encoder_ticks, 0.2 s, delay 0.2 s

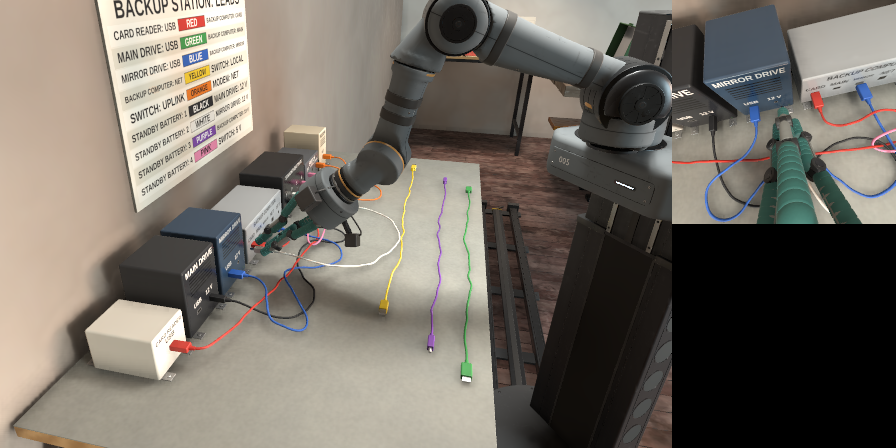R joints -34 62 62 103 20 -39 -23, 689 -213 78, 61 -43 -67, -24 -90 37, 13. Torso joints 832. Base. Camera 900 618 552, -35 -82 -45, -92 39 1
1664,2754,2758,3221,2275,1601,1786,13,832,0,0,2048

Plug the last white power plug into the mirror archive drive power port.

1681,2717,2820,3154,2307,1604,1772,0,832,0,0,2048
